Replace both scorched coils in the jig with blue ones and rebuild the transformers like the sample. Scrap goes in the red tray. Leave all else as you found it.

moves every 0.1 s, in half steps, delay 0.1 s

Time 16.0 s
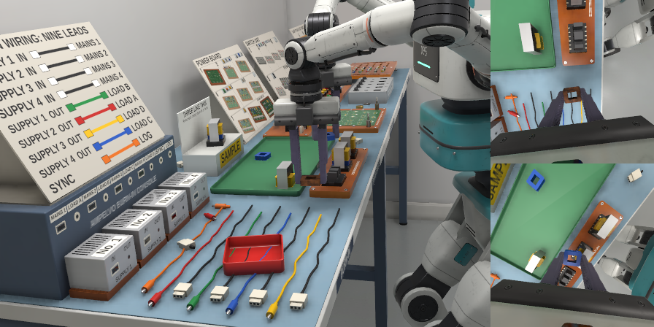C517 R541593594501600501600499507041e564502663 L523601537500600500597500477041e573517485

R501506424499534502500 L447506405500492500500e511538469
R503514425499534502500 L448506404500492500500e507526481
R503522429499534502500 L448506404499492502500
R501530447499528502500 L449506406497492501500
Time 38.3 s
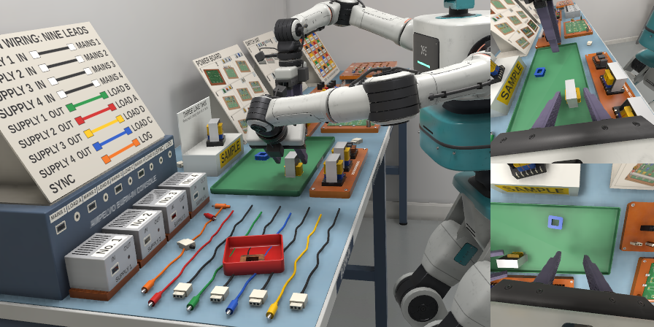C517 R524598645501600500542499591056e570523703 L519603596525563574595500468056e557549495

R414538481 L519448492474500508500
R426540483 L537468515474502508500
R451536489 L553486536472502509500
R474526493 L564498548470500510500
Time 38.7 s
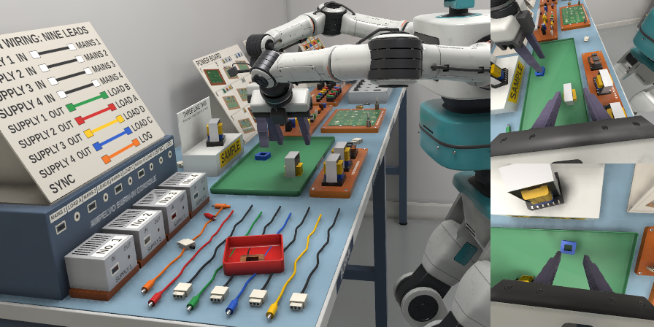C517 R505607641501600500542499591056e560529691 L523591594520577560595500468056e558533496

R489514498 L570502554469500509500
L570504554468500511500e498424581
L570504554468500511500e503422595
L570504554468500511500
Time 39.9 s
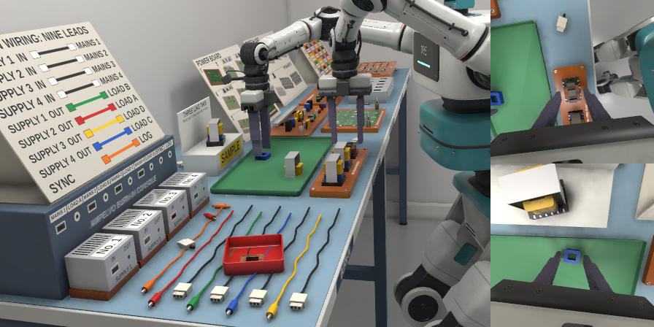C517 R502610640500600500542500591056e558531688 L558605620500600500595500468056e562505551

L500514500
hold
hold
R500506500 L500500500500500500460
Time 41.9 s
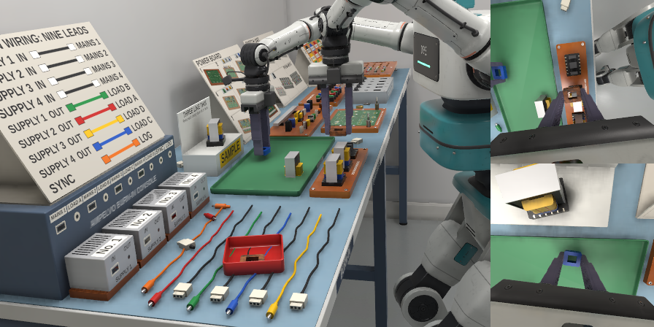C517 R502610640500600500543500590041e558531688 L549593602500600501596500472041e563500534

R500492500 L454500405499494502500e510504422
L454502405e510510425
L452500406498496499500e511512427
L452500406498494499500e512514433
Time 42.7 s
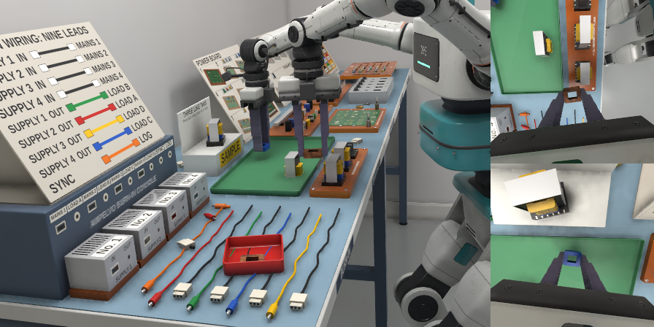C517 R502608640500600500543500590041e558530688 L528593560500600500598500480041e568505501

L453500407498496499500e510536448
L452500406498494499500
L452500406499494502500
L453500407499494502500
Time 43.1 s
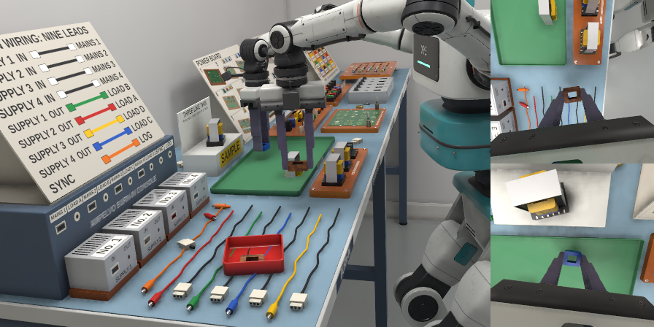C517 R502608640500600500543500590041e558529688 L517593539501600501599499483041e571512490

L453500407e506534471
L452500406497496501500e502534478
L453502407497494501500e501524487
L453500407499494502500e497518493
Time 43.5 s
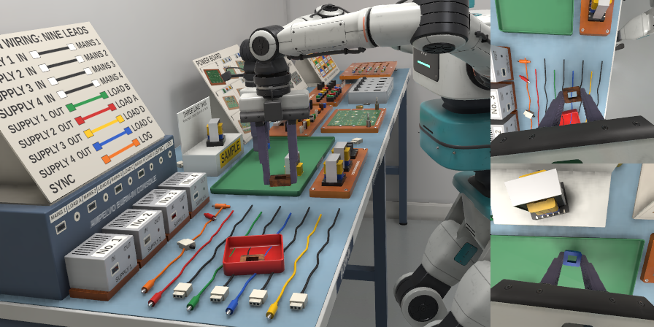C517 R502608640500600500543500590041e558530688 L506593518501600500599499487041e573519483

L453502407499494502500e491516499
L454512409499494502500e483520506
L457528416e478526510
L466548435499496502500e478528510
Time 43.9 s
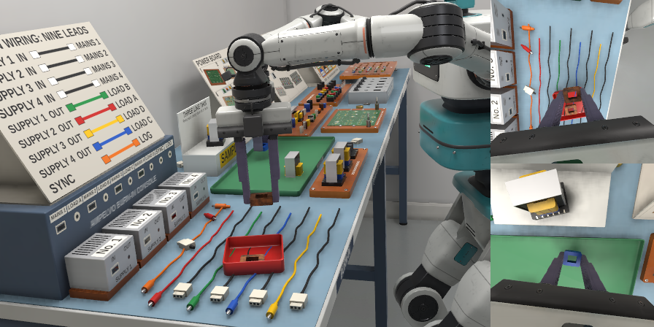C517 R502608640500600500543500590041e558529688 L497595498501600501600499491041e571524483

L475562457499496502500e481532508
L486556477497496501500
L495540492
L500518500499500502500
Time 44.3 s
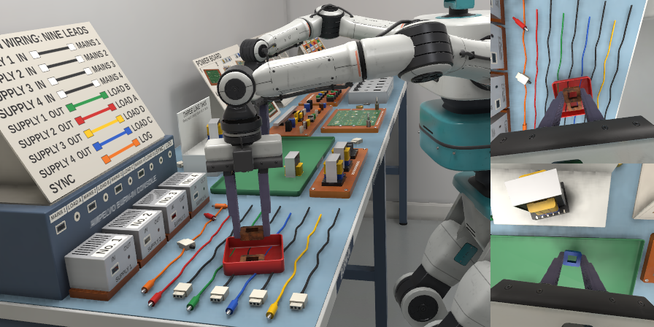C517 R502608640500600500543500590041e558530688 L492607489501600500600499494041e566530485

hold
hold
L499500502
R502498501500502500500
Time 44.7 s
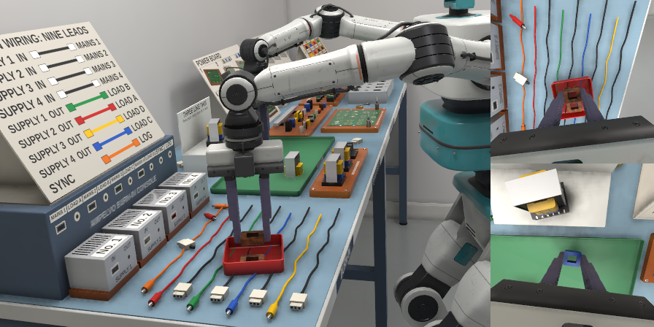C517 R502608640500600500543500590041e558530688 L492608489500600500600500494041e567531484

R508488502500508500500 L500504500
R516478508500516500500 L500510500
R528476512500528500500 L500518500
R539480517500534500500 L500526500
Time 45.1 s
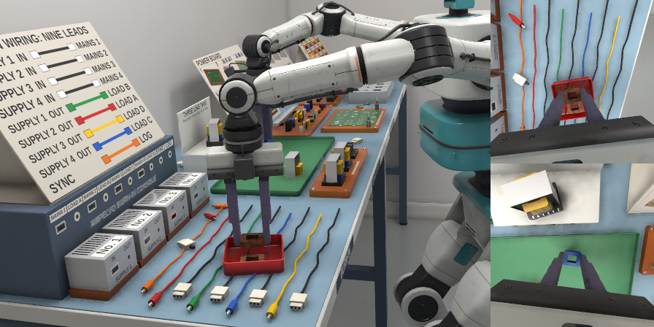C517 R504605641500600500551500586041e559528690 L492610489500600500600500494041e566532485

R545482518500536500500 L500526500
R547484519499538497500 L500520500
R545486518499538497500 L500512500
R545488518500536500500e531482530
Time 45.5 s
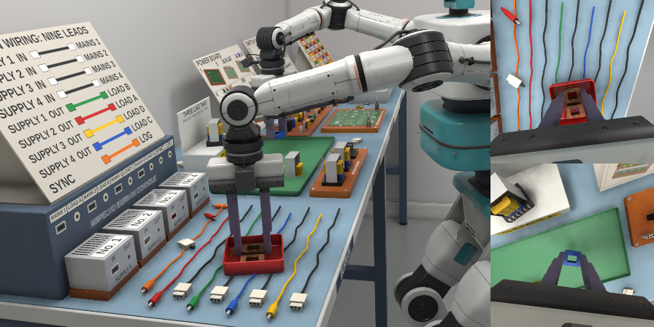C517 R514601645500600500574500568041e565525698 L492615489500600500600500494041e566534484

R546490521500536500500
R546490521501538498500
R544490520501538498500
R545490518501536498500
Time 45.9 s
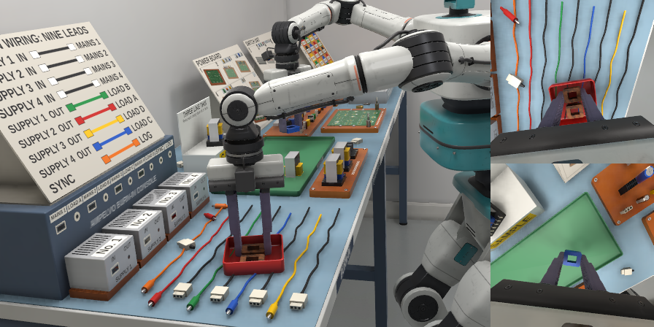C517 R524599649499600500590500544041e573522705 L492615489500600500600500494041e566534485

R547492519499536497500
R547492519498538499500
R547492519500538500500
R544490520501536498500e537492524
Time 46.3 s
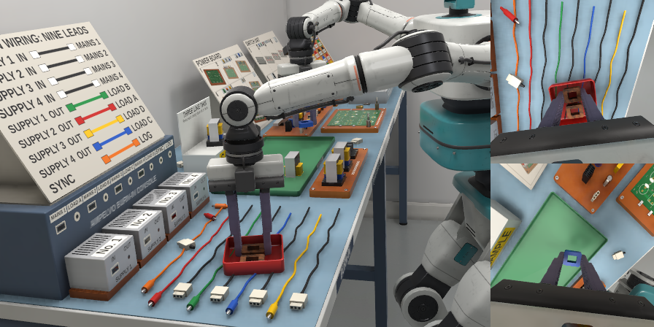C517 R535597653499600500599501517041e580521711 L492615489500600500600500494041e566534485

R544490520501536498500
R547492519501538498500
R547492519501538498500
R545492518500536500500
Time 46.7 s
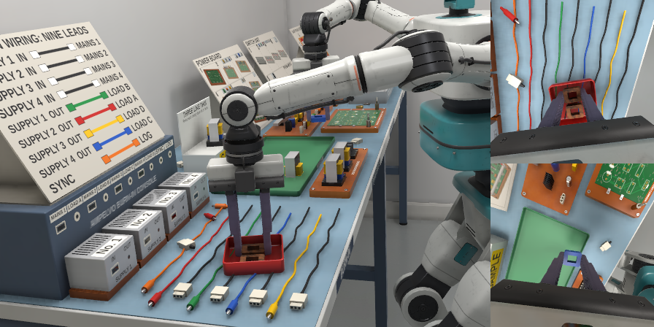C517 R545595658500600500599500488041e589521717 L492615489500600500600500494041e566534485

R539492517500530500500
R529494513499522497500
R516498508
R505500503501502498500
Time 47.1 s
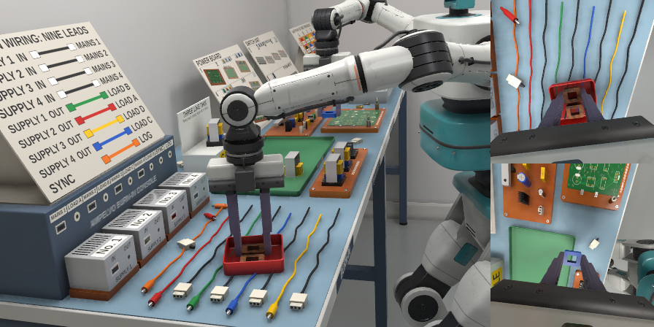C517 R553594661500600500595500468041e596523722 L492615489500600500600500494041e566534485

hold
hold
L500500500
hold
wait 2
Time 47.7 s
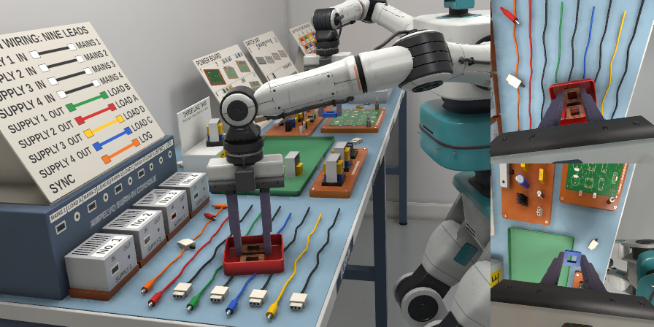C517 R553594661501600500595499468041e596523722 L492615489500600500600500494041e566534484

R501494487 L500500500500500500515
R503490472
R505496445
R511506420
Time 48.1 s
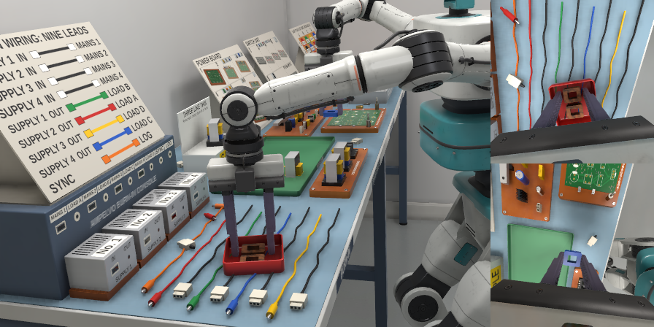C517 R553592657500600500595500468041e594522720 L492615489500600500600500494056e566534484

R511514404499500502500e437458439
R511518400e436460429
R512520398e434468420 L500494500
R512522402e437478418 L500484500
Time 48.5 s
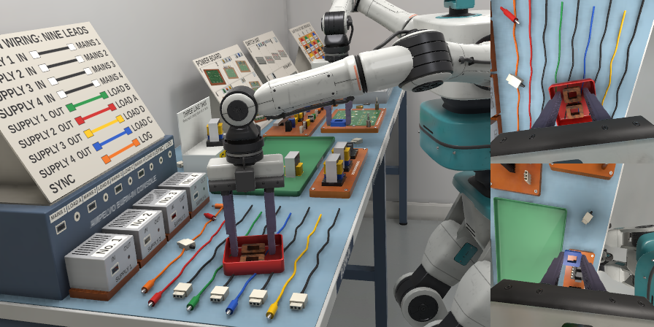C517 R556596636500600501595501468041e581513707 L492614489500600500600500494056e566534484

R509524419e452488429 L500474500
R506524443e466498447 L501470503500500500506
R501522471e479504473 L504468524504500500500
R501520491e489506491 L511470551512502500500
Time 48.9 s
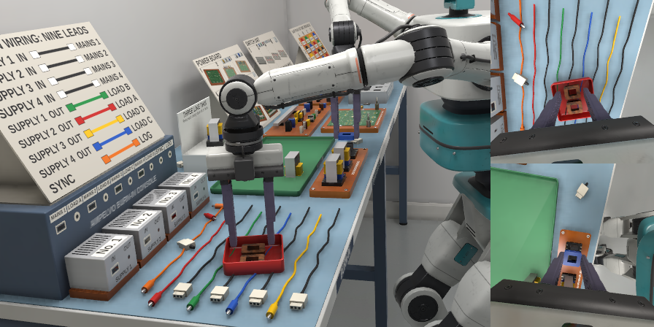C517 R558601620500600501595500468041e569509691 L492609490500600500600500494056e566532484

R500512500 L516478578520506498500
L521486597525508497500
R500500500 L525494606528508496500
L526496609531508495500
